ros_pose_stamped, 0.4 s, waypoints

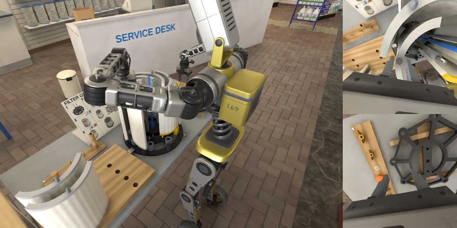R 486 -437 122, 0 0 -100, -100 -1 0, 60. L 441 168 337, 0 0 -100, -55 -83 0, 30. Base. Camera -227 696 887, 46 -62 -63, -81 -59 0
right_pose: {position: {x: 0.4861, y: -0.4366, z: 0.1216}, orientation: {x: 0.709, y: -0.705, z: -0.001, w: 0.001}}
right_gripper: {position: 0.0602}
left_pose: {position: {x: 0.4409, y: 0.1677, z: 0.3367}, orientation: {x: -0.957, y: 0.289, z: -0.002, w: 0.000}}
left_gripper: {position: 0.0298}
base: {forward: 0.0000, left: 0.0000, turn_left: 0.000}

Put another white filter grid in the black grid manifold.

right_pose: {position: {x: 0.4860, y: -0.4365, z: 0.1217}, orientation: {x: 0.709, y: -0.705, z: -0.001, w: 0.001}}
left_pose: {position: {x: 0.4120, y: 0.2017, z: 0.3598}, orientation: {x: -0.941, y: 0.339, z: 0.001, w: -0.001}}
base: {forward: -0.0001, left: 0.0000, turn_left: 0.000}
